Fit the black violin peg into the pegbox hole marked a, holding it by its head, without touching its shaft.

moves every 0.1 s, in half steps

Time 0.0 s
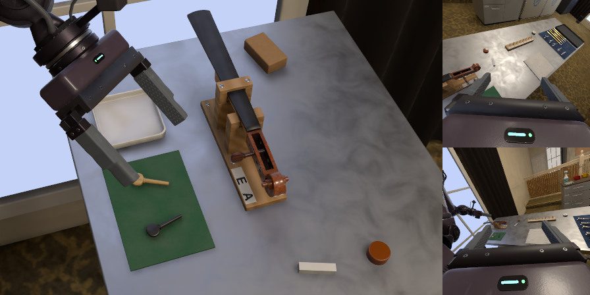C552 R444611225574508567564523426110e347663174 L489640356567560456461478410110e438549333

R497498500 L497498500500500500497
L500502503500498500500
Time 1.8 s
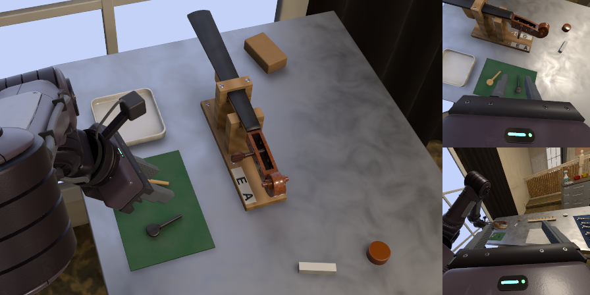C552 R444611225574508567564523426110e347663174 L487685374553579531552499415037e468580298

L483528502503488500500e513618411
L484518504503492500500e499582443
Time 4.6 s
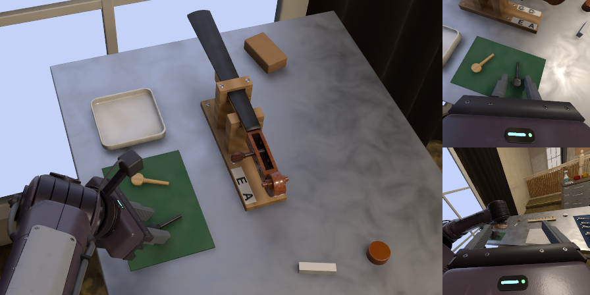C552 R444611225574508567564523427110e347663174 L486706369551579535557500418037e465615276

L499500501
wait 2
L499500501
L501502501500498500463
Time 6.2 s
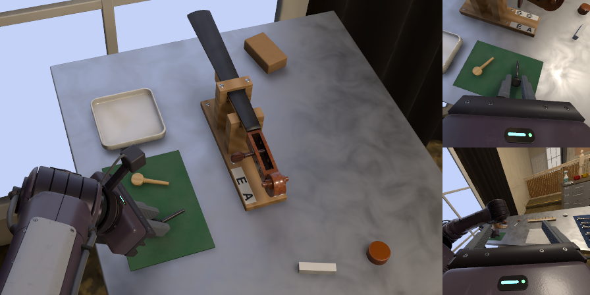C552 R444611225574508567564523427110e347663174 L487702369551579534555500417021e465613276

L525460515500516497500
L536456521500520497500
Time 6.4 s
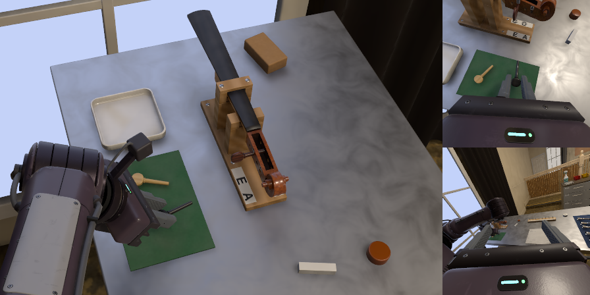C552 R444611225574508567564523427110e347663174 L491697371554578531550500413021e468612279

L546458526500522497500
L551462529502522496500
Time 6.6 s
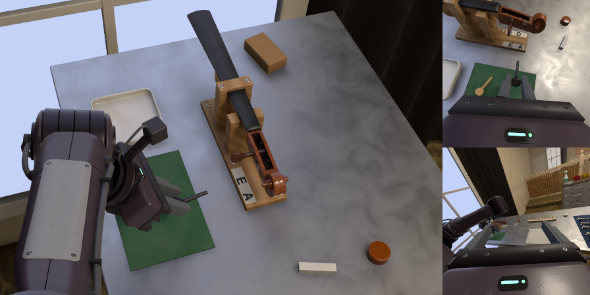C552 R444611225574508567564523427110e347663174 L496693374557577527543500409021e472611285

L550470527502520496500
L543478523500514497500
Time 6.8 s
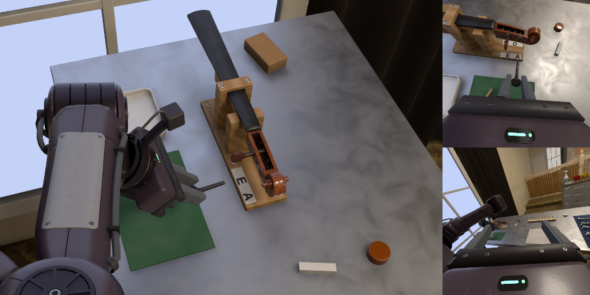C552 R444611225574508567564523427110e347663174 L502690377560577523536500407021e476610291

L535486517499508499500
L528492512501504499500
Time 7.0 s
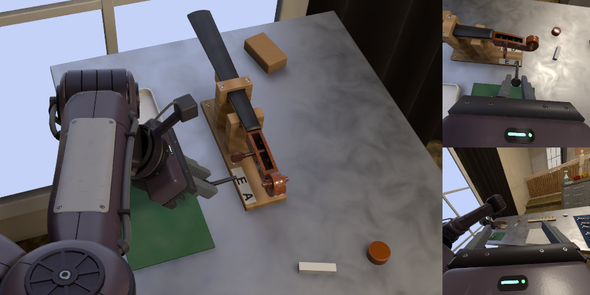C552 R444611225574508567564523427110e347663174 L506689378561576522534500406021e478610295

L518496508
L507498505
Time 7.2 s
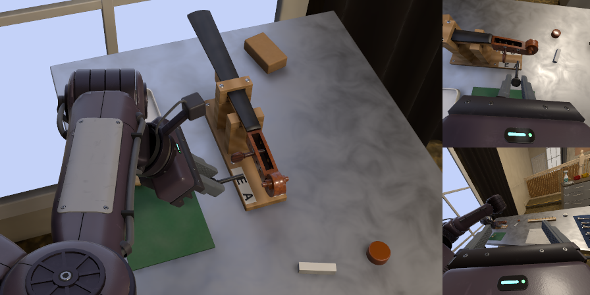C552 R444611225574508567564523427110e347663174 L508689379561576522534500406021e478610295

L500498503
L499498501
hold
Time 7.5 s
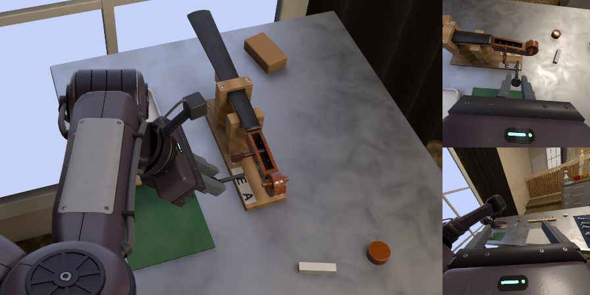C552 R444611225574508567564523427110e347663174 L508689379561576522534500406021e478610295

hold
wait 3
L499498501499500501500
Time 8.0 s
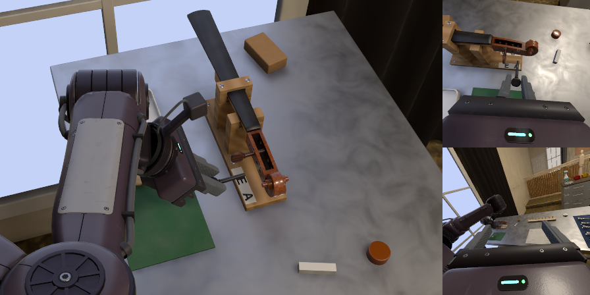C552 R444611225574508567564523427110e347663174 L508689379561576522534500406021e478610295

L500498503
L504498504498500504500
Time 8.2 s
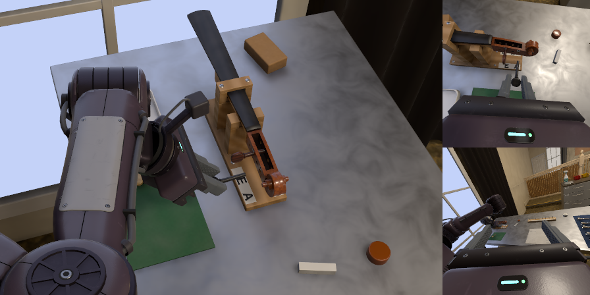C552 R444611225574508567564523427110e347663174 L508689379560577522534500406021e478610295

L507498505497498506500
L507498505497498506500
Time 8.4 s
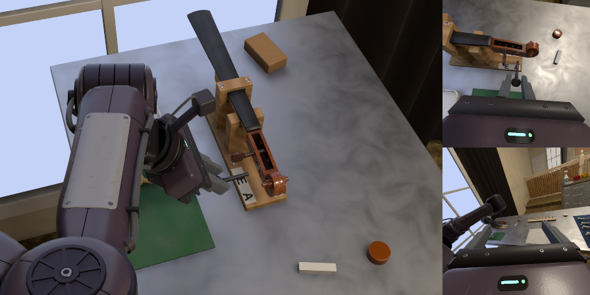C552 R444611225574508567564523427110e347663174 L509689380558579521534500406021e478610295

L504498504497498506500
L507496505498498504500
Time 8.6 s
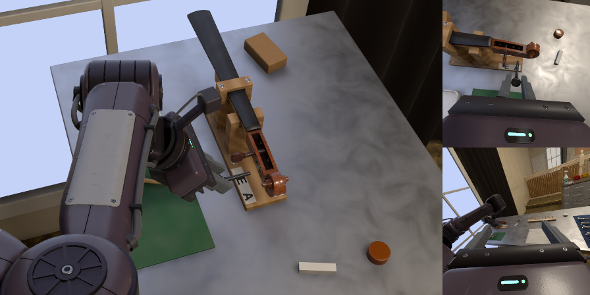C552 R444611225574508567564523427110e347663174 L510689380556580521535499406021e478609296

L507496505498498504500
L508498503498498504500
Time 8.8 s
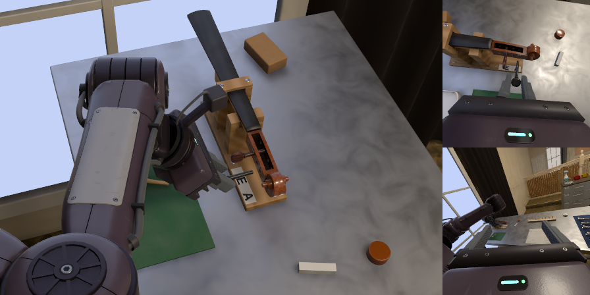C552 R444611225574508567564523427110e347663174 L511689381555581521536500407021e478609296

L508498503498500504500
L507498505
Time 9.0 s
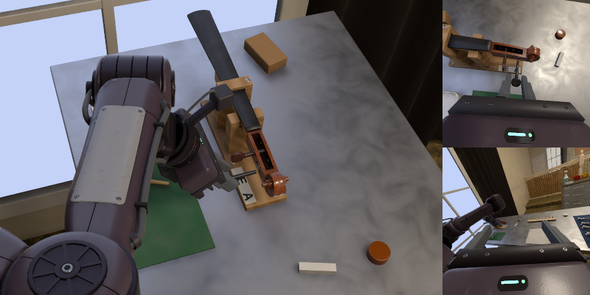C552 R444611225574508567564523427110e347663174 L513689381553582520536500407021e478609296

L508498503
L508498503
